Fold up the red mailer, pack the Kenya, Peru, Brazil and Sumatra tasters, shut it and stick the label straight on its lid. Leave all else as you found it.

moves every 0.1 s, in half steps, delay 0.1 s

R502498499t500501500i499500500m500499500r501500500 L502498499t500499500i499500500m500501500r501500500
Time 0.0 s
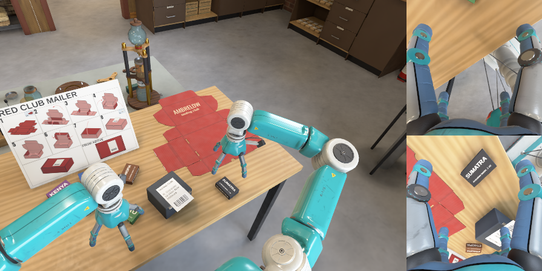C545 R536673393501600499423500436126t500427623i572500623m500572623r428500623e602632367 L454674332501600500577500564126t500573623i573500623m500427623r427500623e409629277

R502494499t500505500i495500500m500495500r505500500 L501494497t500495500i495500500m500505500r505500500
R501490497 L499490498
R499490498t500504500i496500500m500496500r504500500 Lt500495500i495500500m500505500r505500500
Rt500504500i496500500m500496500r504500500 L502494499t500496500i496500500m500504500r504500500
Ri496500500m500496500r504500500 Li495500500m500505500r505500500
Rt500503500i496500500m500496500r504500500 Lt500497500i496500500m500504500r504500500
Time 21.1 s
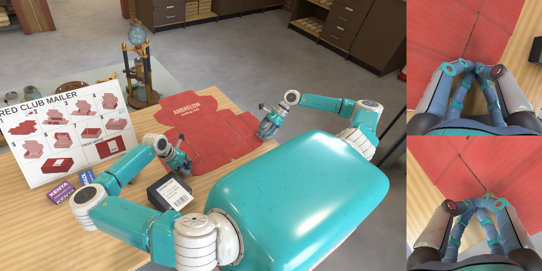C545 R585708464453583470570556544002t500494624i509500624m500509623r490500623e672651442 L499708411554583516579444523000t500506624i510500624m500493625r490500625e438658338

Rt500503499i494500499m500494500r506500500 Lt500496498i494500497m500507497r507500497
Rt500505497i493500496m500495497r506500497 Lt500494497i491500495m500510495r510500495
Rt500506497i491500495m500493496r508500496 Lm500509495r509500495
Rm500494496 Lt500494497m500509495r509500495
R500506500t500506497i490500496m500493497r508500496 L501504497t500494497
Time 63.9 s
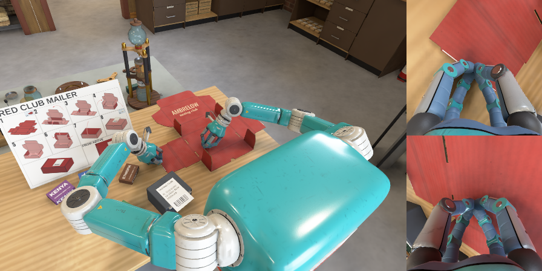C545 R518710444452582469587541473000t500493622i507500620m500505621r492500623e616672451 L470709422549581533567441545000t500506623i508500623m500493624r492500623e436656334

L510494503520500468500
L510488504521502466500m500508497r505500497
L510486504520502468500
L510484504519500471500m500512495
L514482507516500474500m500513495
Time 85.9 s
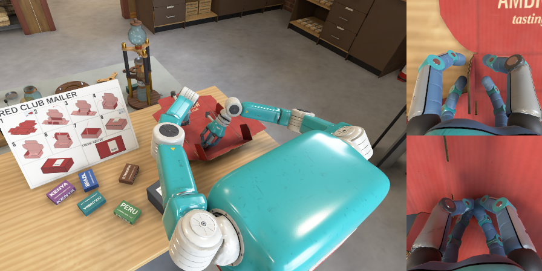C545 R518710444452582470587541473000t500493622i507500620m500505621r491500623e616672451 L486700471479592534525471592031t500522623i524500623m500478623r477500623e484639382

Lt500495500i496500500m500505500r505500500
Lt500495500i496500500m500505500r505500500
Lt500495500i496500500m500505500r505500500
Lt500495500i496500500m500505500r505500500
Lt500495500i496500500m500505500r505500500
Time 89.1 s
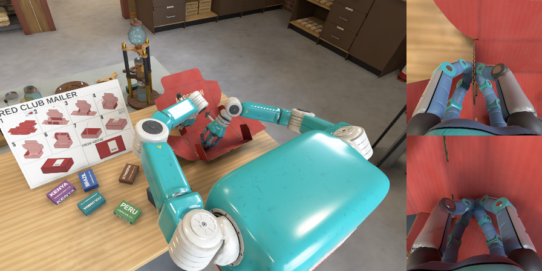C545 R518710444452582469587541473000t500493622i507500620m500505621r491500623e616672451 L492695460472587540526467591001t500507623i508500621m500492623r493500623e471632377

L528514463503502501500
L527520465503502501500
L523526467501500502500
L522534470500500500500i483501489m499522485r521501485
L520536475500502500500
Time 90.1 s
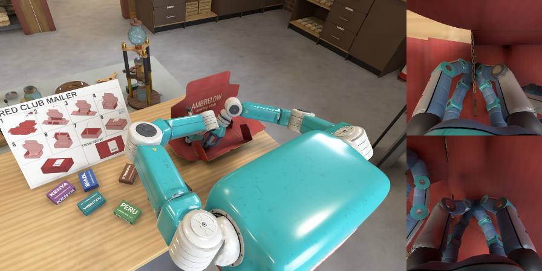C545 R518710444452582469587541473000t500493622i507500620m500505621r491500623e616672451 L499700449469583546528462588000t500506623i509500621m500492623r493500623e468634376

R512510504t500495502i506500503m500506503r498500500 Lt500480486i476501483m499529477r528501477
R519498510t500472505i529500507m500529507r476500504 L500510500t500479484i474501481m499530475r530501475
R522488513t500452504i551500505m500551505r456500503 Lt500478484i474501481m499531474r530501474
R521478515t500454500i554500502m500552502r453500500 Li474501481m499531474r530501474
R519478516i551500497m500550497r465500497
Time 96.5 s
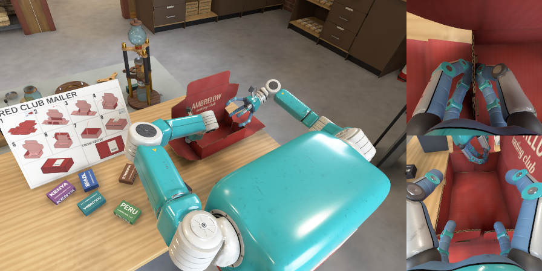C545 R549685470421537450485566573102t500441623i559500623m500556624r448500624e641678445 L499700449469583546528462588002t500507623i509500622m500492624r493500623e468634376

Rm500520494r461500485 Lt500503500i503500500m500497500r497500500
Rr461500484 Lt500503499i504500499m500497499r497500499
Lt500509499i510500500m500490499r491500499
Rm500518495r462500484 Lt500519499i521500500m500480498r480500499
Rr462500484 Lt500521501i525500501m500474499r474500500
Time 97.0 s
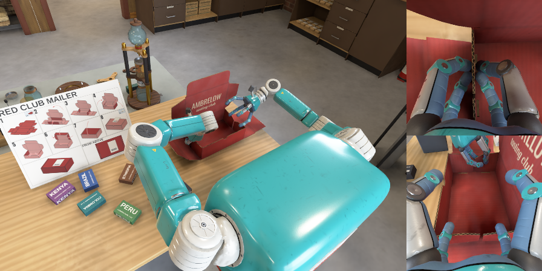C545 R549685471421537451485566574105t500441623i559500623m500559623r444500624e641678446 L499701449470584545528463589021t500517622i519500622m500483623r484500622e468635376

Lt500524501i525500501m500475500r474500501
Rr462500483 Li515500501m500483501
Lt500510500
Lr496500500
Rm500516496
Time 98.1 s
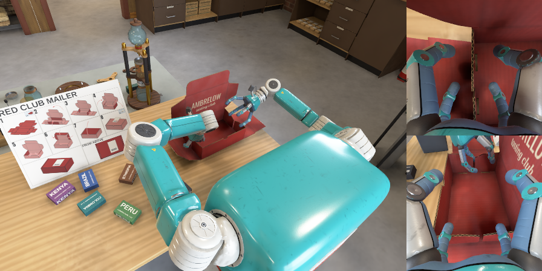C545 R549684471421537451485566574106t500441623i559500623m500560623r442500624e641677446 L500697448470584545528463588070t500541623i541500623m500458623r458500623e467632375

Rr463500482 L507438491496506500500
Rm500513496 L504438490486520497500
L500438489472536494500
L490442487465544494500
Rm500512497 L476450484463548493500
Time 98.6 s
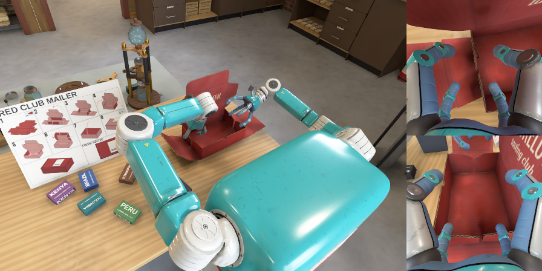C545 R549684471421538451485566574106t500441623i559500623m500560623r441500623e641677446 L500680444483592535548477585070t500541623i541500623m500458623r458500623e462621372

Rr464500483 L462462481463548493500
L451472481463548493500
L444482479463548493500
L442486480463548493500
Rm500511497 L441492472483546490500
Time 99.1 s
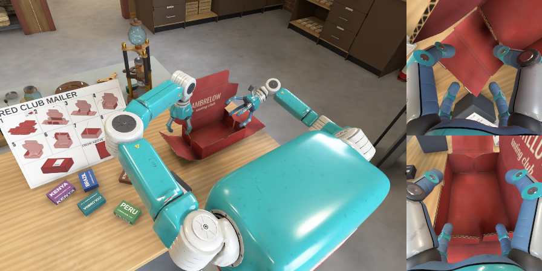C545 R549684471422538451485566574106t500441623i559500623m500560623r441500623e641677446 L487673437499600505580498559070t500541623i541500623m500458623r458500623e458619369

Rm500511498r464500484 L442498458514544481500
L439504449533540474500
Rr466500484 L441510448536538473500
L448526456536538473500
Rm500510497r469500485 L458544465538538472500
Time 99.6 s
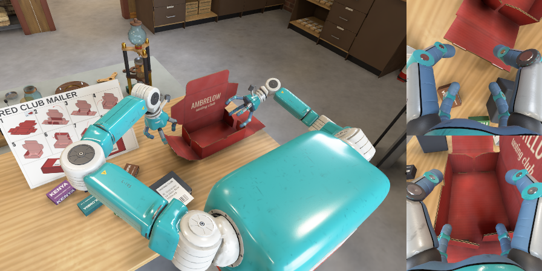C545 R549684471422538451485566574106t500441623i559500623m500560623r438500623e641677446 L472676424526593526593468520070t500541623i541500623m500458623r458500623e435629342

Rm500509497r470500485 L471562477538538472500
Rr471500486 L485574489536538473500
L496578500537538474500
Rm500509498r471500487 L503578503539540474500
Rm500509498r471500487 L520558513530530479500
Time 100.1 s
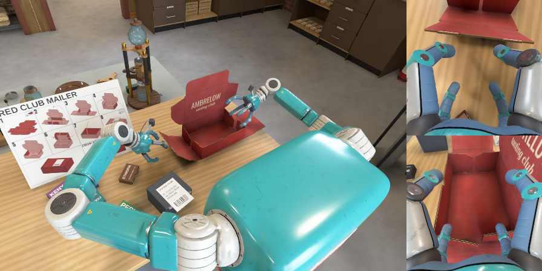C545 R549684471422538451486566574105t500441623i559500623m500560623r439500623e641677446 L469695421560569540580446472070t500541623i541500623m500458623r458500623e433653327

Rr472500487 L544522530514512488500
Rr472500488 L559498539506504493500
Rr473500488 L561494540504500494500
Rm500509498 L561496540504500494500
Rr473500489 L561494540504500494500
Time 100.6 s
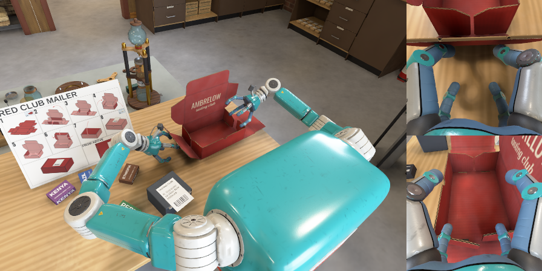C545 R549684471422538451486566574105t500441623i559500623m500559623r440500623e641677446 L483697430569559543573443462070t500541623i541500623m500458623r458500623e438661336

Rm500508498r473500489 L563494539504500494500
L561496538503500492500t500501500i501500500m500499500r499500500
Rr473500489 L552490533502500495500t500502500i503500500m500498500r498500500
Rm500508499r473500490 L536482525t500501500i502500500m500499500r499500500
L527478519t500506500i509500500m500494500r494500500
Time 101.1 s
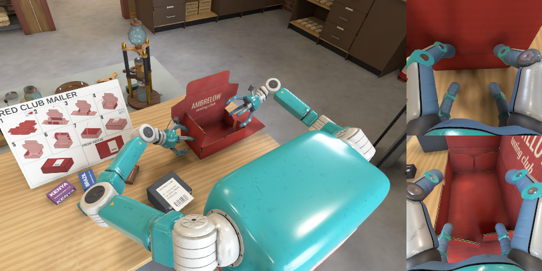C545 R549685471422538451486566574105t500441623i559500623m500559623r440500623e641677446 L497694439571554545570440461072t500543623i542500623m500457623r457500623e444663345

Rr474500490 L526480517t500501500i505500500m500499500r499500500
L524486516t500508500i514500500m500491500r492500500
L518496512499500503500t500509500i517500499m500490500r490500500
L513500510498500505500i517500499m500491500r491500500
L511500511i513500499
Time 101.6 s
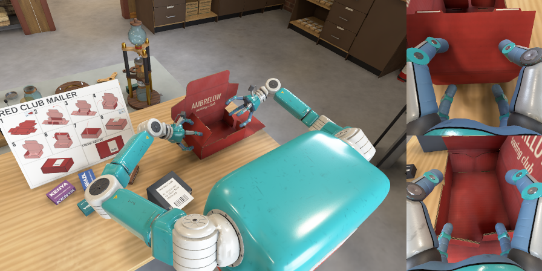C545 R549685471422538451485566574105t500441623i559500623m500559623r441500623e641677446 L502691442570556544571441461092t500553623i557500623m500447623r448500623e445660349

Rm500508498 L510502509497500503500
Rr475500490 Li503500500
Li499500500
Li497500501
Li495500501
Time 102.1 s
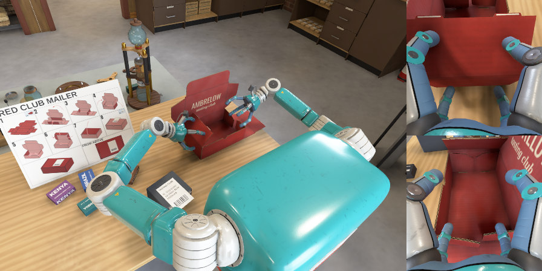C545 R549685471422538451485566574105t500441623i559500623m500559623r441500623e641677446 L504691443569557544572442462095t500554623i563500622m500446623r446500623e446659350

L503500503i497500501m500501500r501500500
L507500506497502503500t500495500i490500502m500507500r507500500
Rr475500491 L510504509491502510500t500490500i482500502m500515500r515500500
L513508510485500521500t500485499i474500501m500522498r522500498
L512514508481500529500t500486499i474500500m500520498r520500498
L516520507481502529500t500508500i500500499m500493500r489500500
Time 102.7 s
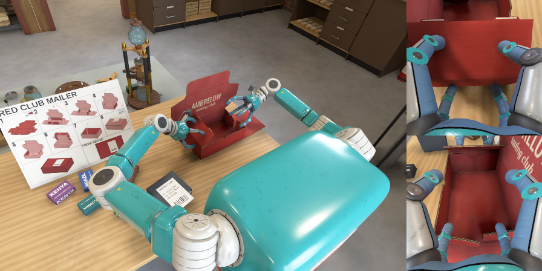C545 R549685471422538451485566574105t500441623i559500623m500559623r441500623e641677446 L505692444562568540578448466074t500543623i550500624m500455623r460500623e448652356

L514520509483502526500t500511500i501500499m500501500r499500500e525460540
L512518508486502523500t500508500i505500499m500491500r487500500
L504514509487500520500t500501500i502500500r494500500
Rm500507498 L503514507486500519500m500495500r494500500
L500512506486500519500t500494500i495500500m500504500r504500500
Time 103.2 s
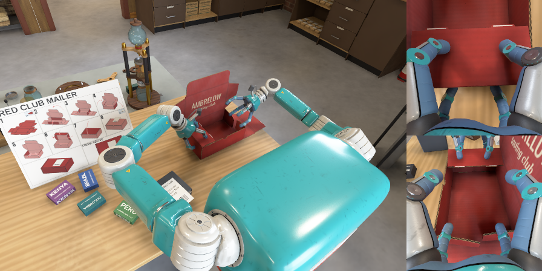C545 R549685471422538451485566574105t500441623i559500623m500559623r441500623e641677446 L506697445545585528588462472085t500550623i550500623m500451623r452500623e454644365

L500510506487500520500i499500500r505500500
L500508506488500520500t500499500
R503536497 L498510505488500520500t500496500i493500500m500506500r506500500
L498510505488500520500t500494500i490500500m500507500r508500499
L498508505490500517500t500492500i489500499m500508499r508500499
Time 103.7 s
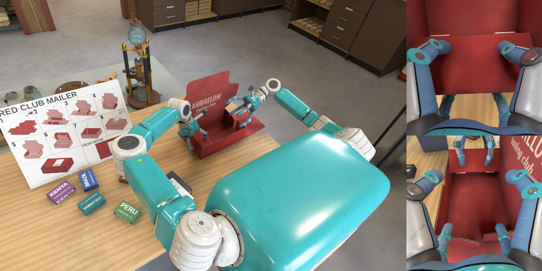C545 R549685471422538451485566574105t500441623i559500623m500559623r441500623e641677446 L506699445529594518594475476077t500547623i547500623m500457623r458500623e462639372

L498508505490500517500t500491499i490500499m500507499r508500499
L497508503488500518500t500491499i491500499m500507499r507500499
L497506503490500517500t500492499i492500499m500506499r506500499
L495506504491500516500t500492499i492500499m500506499r506500499
L495508504491500514500i492500499m500506499r505500499
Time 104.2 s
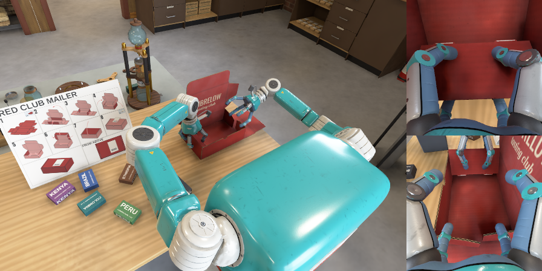C545 R549685471422538451486566574105t500441623i559500623m500559623r441500623e641677446 L505701445514599508597488477057t500537622i536500622m500467622r468500622e469636377

Rr476500492 L495508504491500514500t500494500m500505500r505500500
L496506501492500512500t500494500i494500500m500504500r504500500
L496504501493500509500t500495500m500504500r504500500
L496504501495500509500t500494500i495501500m500504500r504500500
L497504503497500508500t500494499i494501499m500504499r504500499
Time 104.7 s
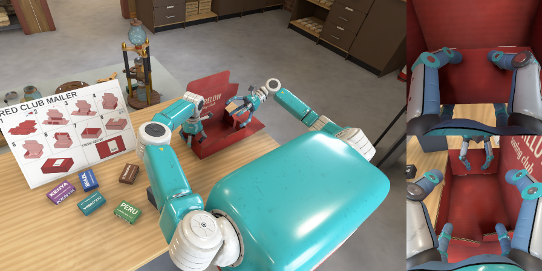C545 R549685471422538451486566574105t500441623i559500623m500559623r441500624e641677446 L504703445503600501597497478045t500531622i530500622m500473621r474500621e476636380

L494506502495500509500t500494499i494501499m500504499r504500499
Rm500506499 L492506501495500509500t500494499i493501499
L492508501494500507500i494501499m500503500r503500500
L491508499i494501499r502500500
L491508499497500503500i495501499m500501500
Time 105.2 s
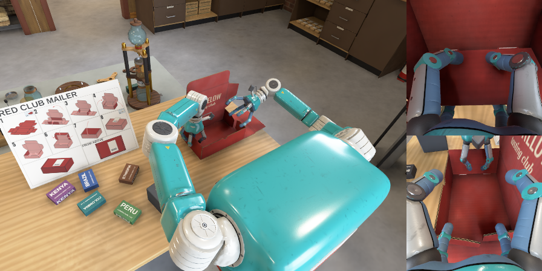C545 R549685471422538451486566574105t500441623i559500623m500559623r441500624e641677446 L504703445497600498597502477039t500529623i528500622m500477621r478500621e479636381

L489510500498500505500i494501499m500501500
L488510498
L488510498497498503500
L488512498
Rm500506500r477500492 L488510498499500498500t500494498i494501498m500502499r501500499
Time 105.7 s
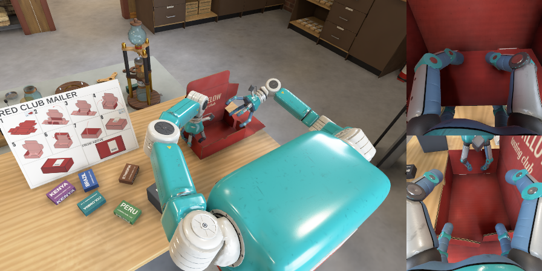C545 R549685471422538451485566574105t500441623i559500623m500559623r441500624e641677446 L503704445495600497597504477038t500529623i528500622m500478621r479500621e480636381

L488510498502500495500t500493498i492501498m500503499r503500499
L489510500502498495500i491501498m500504499r504500499
Rm500505499 L489508500501498497500t500492497i490501497m500505498r505500498
L491508499501500497500t500489497i487501496m500507498r506500498
L490508497502500495500t500489497i486501496r507500498
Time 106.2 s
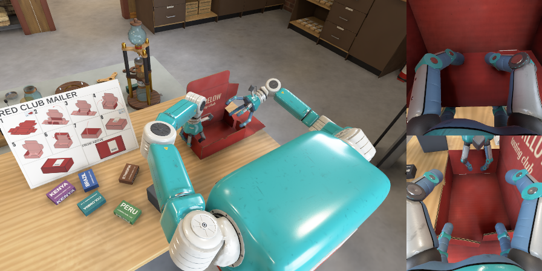C545 R549685471422538451485566574105t500441623i559500623m500559624r441500624e641677446 L503704445500600500597500478033t500528622i527500622m500481620r482500619e476636380

L491508499502500495500t500488496i485501495m500507497r507500497
L491508499501500497500t500488495i484501494m500508496r507500497
Rm500505498 Lt500487495i484501493m500508496r508500496
Lt500486495i483501493m500509496r508500496
Lt500486495i482502493m500510496r509500496
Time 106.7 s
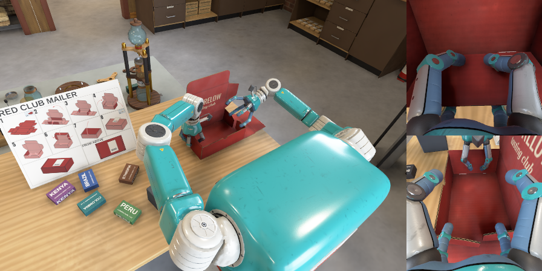C545 R549685471422538451486566574104t500441623i559500623m500559623r441500624e641677446 L503705445503600502597497477029t500526622i525500622m500483619r485500619e474637379

Lt500486494i481502492m500511495r510500495
Rr478500491 Lt500485493i480502491m500512494r511500494
Lt500485493i480502490m500513493r512500493
Lt500484493i479502490m500514493r513500493
Rr477500492 Lt500484493i478502489m500514492r514501493
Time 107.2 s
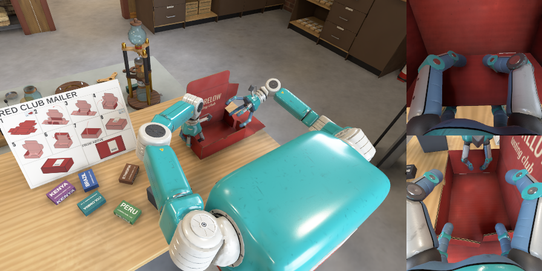C545 R549685471422538451486566574104t500441623i559500623m500559623r442500623e641677446 L503705445503600502597497477026t500524621i523500622m500485619r486500618e474637379

R503532497t500504500i495500500m500497500r494500498 Lt500483492i477502488m500515491r515501492
R504520499t500505500i494500500m500495500r504500500 Li476502487m500516491r515501491
R506502498501500502500m500494500r506500500 Lt500483491i476502486m500517490r516501490
R504482499499508498500t500503500i494500500m500494500r506500500 Lt500483491i476502486m500517490r517501490
R501464497497516493500t500502500i494500500m500494500r506500500 Li477502487
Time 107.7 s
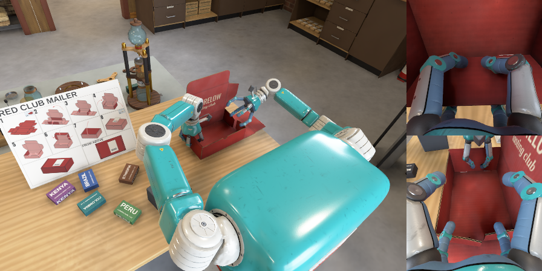C545 R550685471422539451488567573095t500445623i553500623m500554623r448500623e643677446 L502705445503600501597498478020t500520620i520500621m500487618r488500617e474637379

R498458490494528479500t500502500i494500500m500494500 Li477500486r516500490
R493460483489538468500t500503500i494500500m500494500r506500500
R488466475488542464500t500504500i495500500m500494500r506500500
R484472472488544464500t500504500i495500500m500494500e515456516
R483482468485544463500t500504500i495500500m500495500r505500500
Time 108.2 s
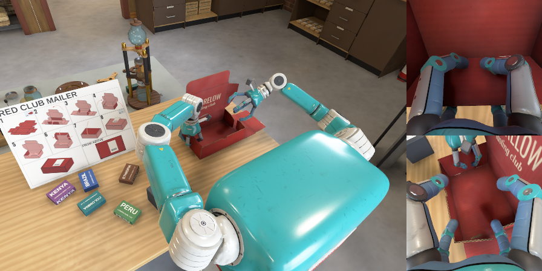C545 R548676467423558472529570565082t500450623i546500623m500545623r456500623e650666449 L502705445502600501597498477020t500520620i519500621m500487618r488500617e474637379

R480486465485544463500t500504500i495500500m500495500r505500500
R477490464485542463500t500504500i495500500m500495500r505500500
R478492466485542463500t500505500i495500500m500495500r505500500
R476492467484544461500t500505500i495500500m500495500r505500500
R476492467484544461500t500505500i495500500m500495500r505500500
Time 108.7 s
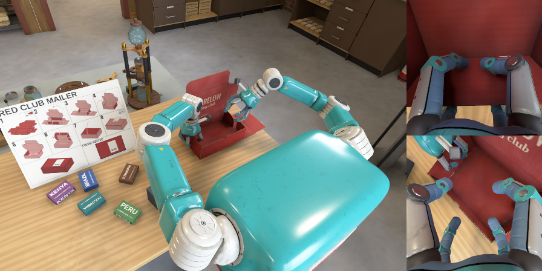C545 R543674459442581492574557536069t500456623i539500623m500539623r462500623e640654457 L502705445502600501597498477019t500520620i519500621m500487618r488500617e474637379

R476492467485544463500t500505500i495500500m500496500r504500500
R478494466486546465500t500505500i495500500m500496500r504500500
R477498464485548484500t500505500i495500500m500496500r504500500
R476504462487550505500t500505500i495500500m500496500r504500500
R476508462487550516500t500505500i495500500m500496500r504500500
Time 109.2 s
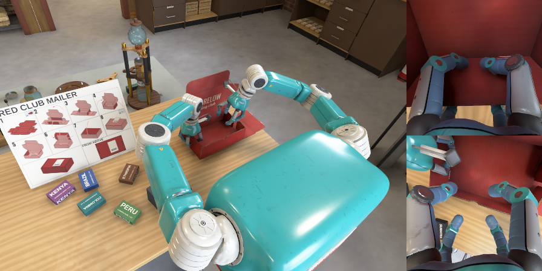C545 R537674450463593501592537492056t500463623i532500623m500533623r468500623e624650460 L502706445503600501597498477019t500519620i519500621m500487618r488500617e474637379

R473510464488550518500t500505500i495500500m500496500r504500500
R470512467490552517500t500505500i495500500m500496500r504500500
R470512469489552515500t500505500i495500500m500496500r504500500
R469512471489550515500t500505500i495500500m500496500r504500500
R465514473490552517500t500505500i495500500m500496500r504500500
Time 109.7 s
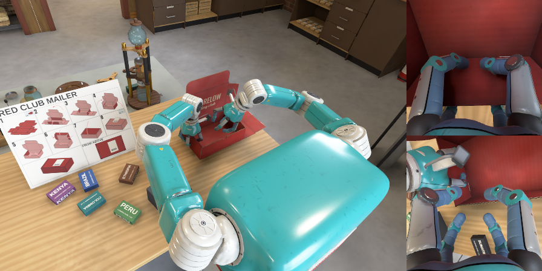C545 R529677441452587512571547447044t500471623i525500623m500527623r474500623e617659457 L502706445502600501597498478019t500519620i519500621m500487618r488500617e474637379

R464516475490552517500t500505500i495500500m500496500r504500500
R463516478487552516500t500505500i495500500m500496500r504500500
R464516480487550516500t500505500i495500500m500496500r504500500
R463516483490550517500t500505500i495500500m500496500r504500500e450526477
R463518483489552515500t500505500i495500500m500496500r504500500e451504485
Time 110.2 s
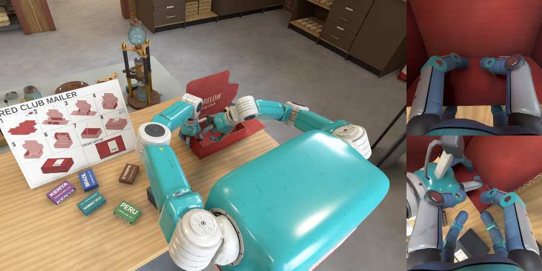C545 R518682435449581528529547417031t500478623i519500623m500522623r479500623e603668451 L502706445502600501597498478019t500519620i519500621m500487618r488500617e474637379

R464516484491548514500t500505500i495500500m500496500r504500500e453488491
R478508489495528509500t500505500i495500500m500496500r504500500e473490496
R494500496497510503500t500505500i495500500m500496500r504500500
Rt500505500i495500500m500496500r505500500
Rt500505500i495500500m500496500r505500500
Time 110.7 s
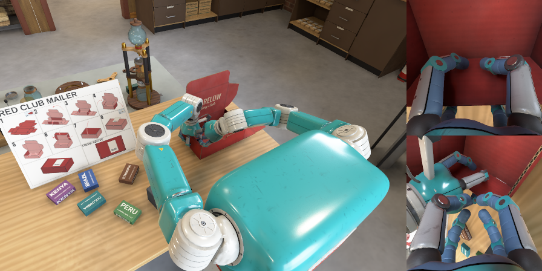C545 R512685433452579538500543410018t500485623i512500623m500517623r484500623e596666450 L502706445502600501597498478019t500519620i519500620m500487618r488500617e474637379

Rt500505500i494500500m500495500r505500500
Rt500505500i494500500m500495500r505500500
Rt500505500i494500500m500495500r505500500
Rt500505500m500495500r505500500
Rt500506500i496500499m500495500r505500500
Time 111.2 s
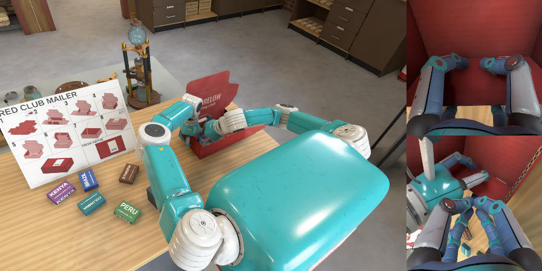C545 R512685433452579538500543410006t500492624i506500625m500511623r491500623e597666450 L502706445503600501597498478019t500519620i519500620m500487618r488500617e474637379

Rm500494500r506500500
Rt500505498m500494499
R499498498t500506497i493500497m500495498r505500498e500490504
R499506496t500507496i492500496m500494496r507500496e502482510
R499520496t500508496m500493496e505490507
